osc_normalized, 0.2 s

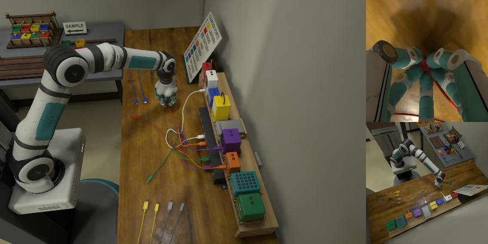R 541 365 29, -1 3 -100, 13 -99 -3, 13, tips 0 -22 146, 13 -5 146, 7 8 146, -7 8 146, -12 -4 147. Base. Camera 509 -465 906, 8 62 -78, 99 -12 1

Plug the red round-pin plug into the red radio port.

[0.000, 0.000, 0.000, 0.000, 0.000, 0.000, 1.00, 0.000, 0.000, 0.000, 0.000, 0.000, 0.000, 0.000, 0.000, 0.000, 0.000, 0.000, 0.000, 0.000, 0.000, 0.000, 0.000, 0.000, 0.000]
